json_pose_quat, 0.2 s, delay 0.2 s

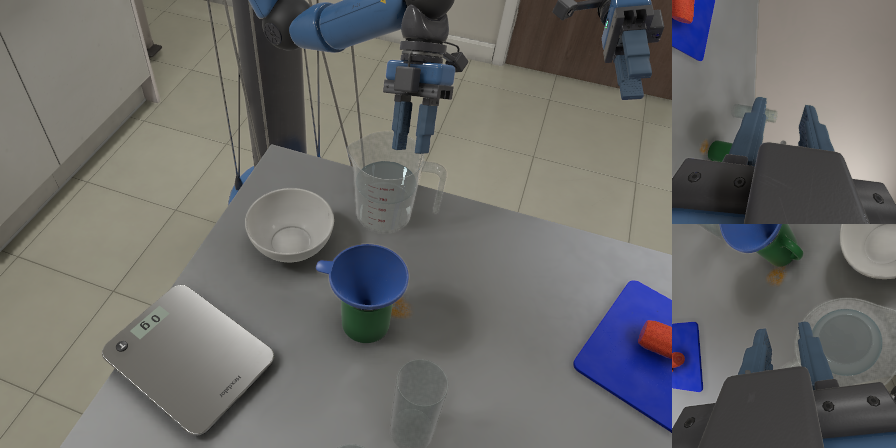R 621 -153 1107, 42 -40 -81, -89 -35 -29, 30. L 796 94 1231, 76 -60 -26, 9 -30 95, 36. Camera 1163 -662 1760, -54 37 -75, 56 83 0
{"right": {"position": [0.621, -0.153, 1.107], "rotation": [0.038, 0.763, -0.568, 0.306], "gripper": 0.030}, "left": {"position": [0.796, 0.094, 1.231], "rotation": [0.522, 0.742, 0.282, 0.312], "gripper": 0.036}}

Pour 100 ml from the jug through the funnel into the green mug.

{"right": {"position": [0.603, -0.070, 1.077], "rotation": [0.127, 0.798, -0.472, 0.352]}, "left": {"position": [0.796, 0.094, 1.230], "rotation": [0.522, 0.742, 0.282, 0.311]}}
